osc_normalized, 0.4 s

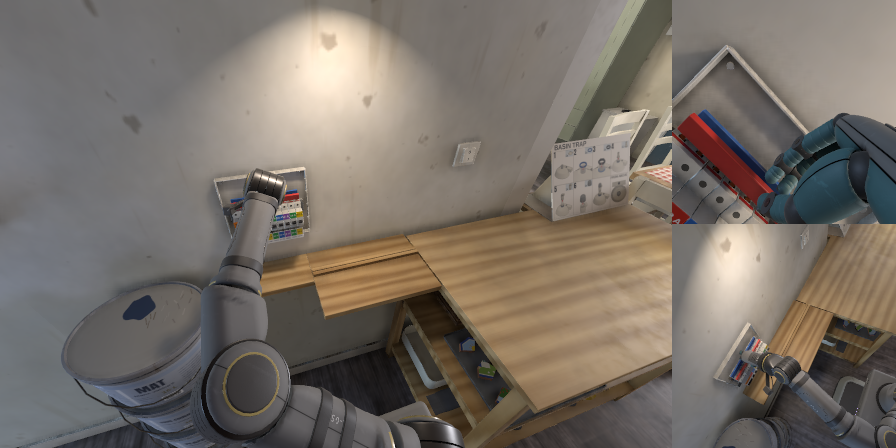R 641 141 1143, 43 -1 -90, 90 -1 43, 9, tips 13 28 104, 18 50 105, 4 50 105. Base. Head -17 38. Camera 22 134 1526, 75 -23 -62, -29 -96 0

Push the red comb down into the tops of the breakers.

[-0.004, 0.000, -0.039, 0.003, 0.015, 0.001, 0.68, -0.001, -0.008, 0.000, 0.000, 0.000, 0.000, 0.000, 0.007, 0.000, 0.000, 0.000, 0.000, 0.000, 0.000]
